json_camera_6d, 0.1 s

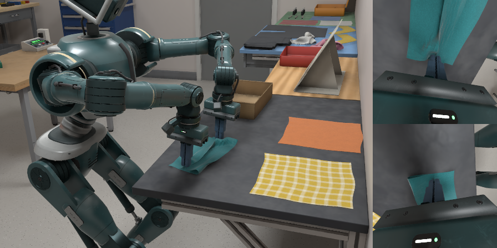R -1 111 1225, -5 92 40, -88 -22 41, 2. L 111 39 1392, -5 92 40, -87 -23 43, 2. Base. Camera 1358, -4 -93 -37
{"right": {"position": [-0.001, 0.111, 1.225], "rotation": [-0.466, 0.334, -0.819, -0.883, -0.224, 0.411], "gripper": 0.002}, "left": {"position": [0.111, 0.039, 1.392], "rotation": [-0.484, 0.330, -0.810, -0.874, -0.231, 0.428], "gripper": 0.002}, "base": [0.000, 0.000, 0.000]}

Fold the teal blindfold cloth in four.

{"right": {"position": [0.000, 0.111, 1.226], "rotation": [-0.467, 0.334, -0.819, -0.884, -0.197, 0.424], "gripper": 0.003}, "left": {"position": [0.111, 0.039, 1.392], "rotation": [-0.484, 0.332, -0.810, -0.875, -0.204, 0.439], "gripper": 0.003}, "base": [0.000, 0.000, 0.000]}
